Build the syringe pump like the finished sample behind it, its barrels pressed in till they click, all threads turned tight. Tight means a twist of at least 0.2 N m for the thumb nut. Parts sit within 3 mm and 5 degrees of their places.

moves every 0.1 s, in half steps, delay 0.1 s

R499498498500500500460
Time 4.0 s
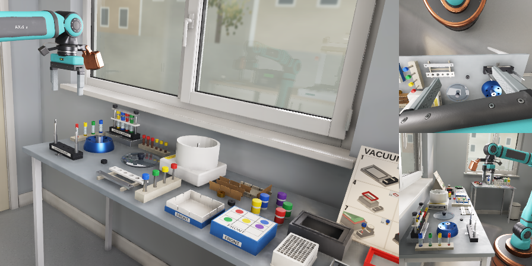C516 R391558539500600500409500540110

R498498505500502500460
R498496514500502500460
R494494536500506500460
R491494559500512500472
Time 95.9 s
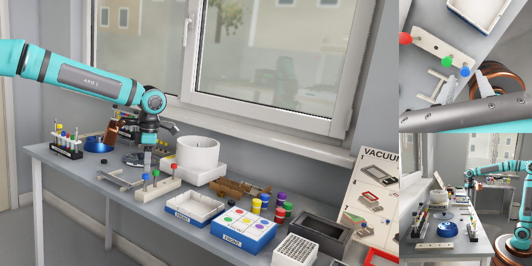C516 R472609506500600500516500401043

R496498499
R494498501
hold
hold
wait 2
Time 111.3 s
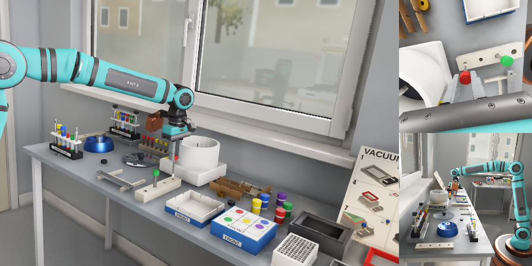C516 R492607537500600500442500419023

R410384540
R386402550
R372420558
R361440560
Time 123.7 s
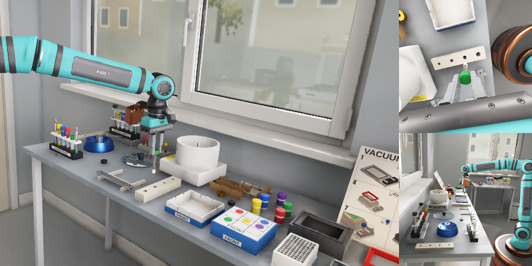C516 R475597518500600500442500419023

R396406572
R385426580
R377442583
R372458586
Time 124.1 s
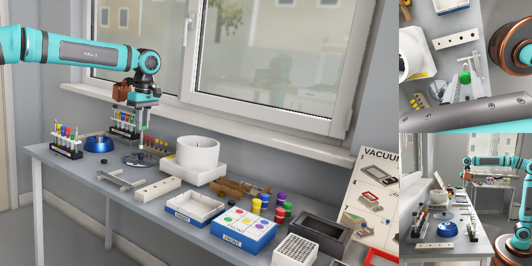C516 R460580530500600499442500419023

R369472589
R368482590
R366488591
R367494593
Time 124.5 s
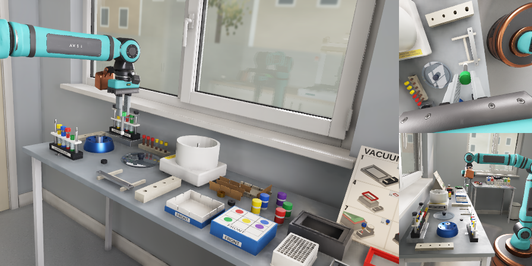C516 R438574544501600499442500419023

R367498593
R369500592
R368502590
R368506590
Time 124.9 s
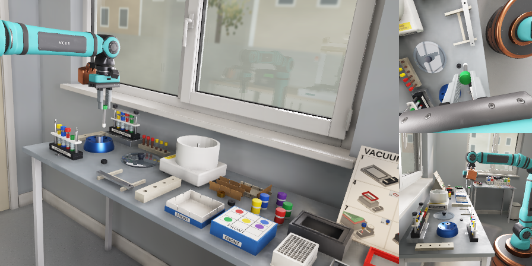C516 R416573560501600499442500419023

R369510591
R370518590
R377528586
R393540574
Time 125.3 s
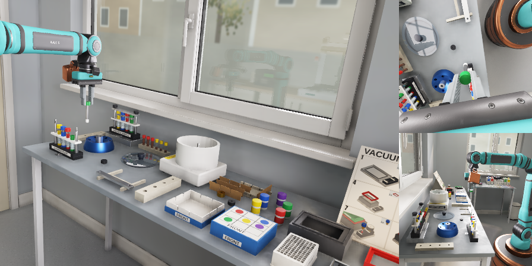C516 R395575575501600499442500419023

R411552561
R437558543
R460558526
R479548512
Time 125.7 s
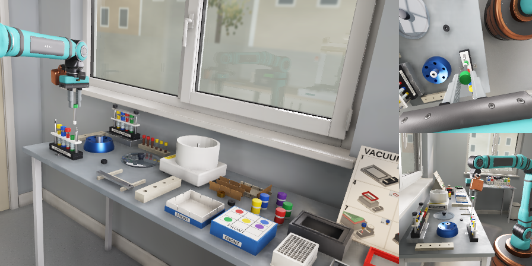C516 R379582586500600499442500419023

R493534505
hold
hold
R500500497
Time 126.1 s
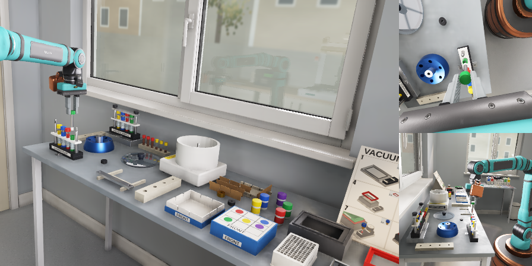C516 R376589588500600500442500419023

hold
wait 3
R502498496
hold
hold
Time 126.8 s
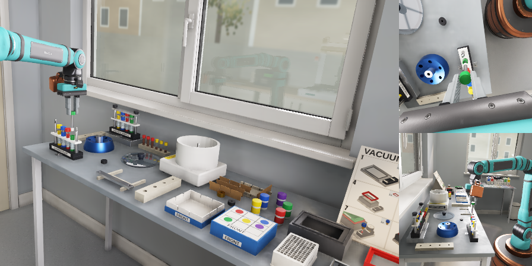C516 R376590588500600500442500419023

hold
hold
R500508500
R498516501
R498524501
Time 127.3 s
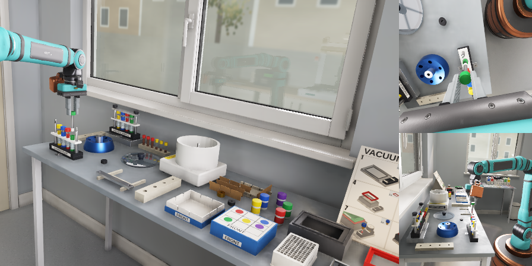C516 R377591588500600500442500419023

R498526501
R499526498
R499528498
R500538497
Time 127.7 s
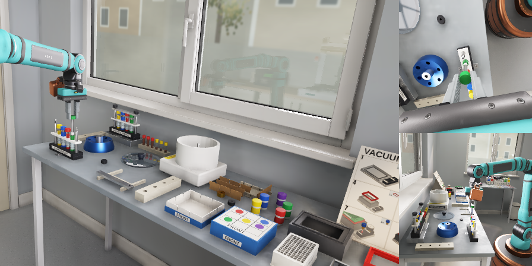C516 R376595589500600500442500419023

R500550497
R500560497
R499562496
R499550496
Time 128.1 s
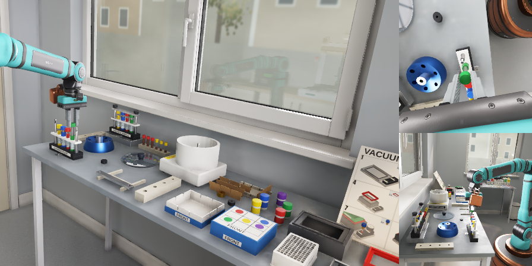C516 R376604589500600500442500419023

R500536497
R500520497
hold
R500502497
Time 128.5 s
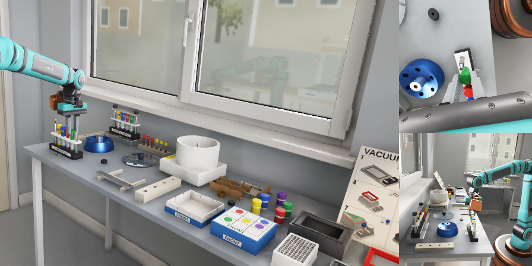C516 R376610588500600500442500419023

hold
hold
R500500497500500500514
hold
hold
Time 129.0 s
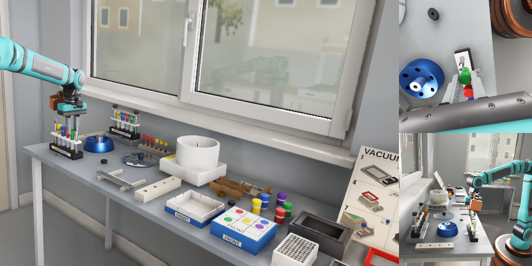C516 R376611588500600500442500419034

hold
R500492500
R500482500
R505466494
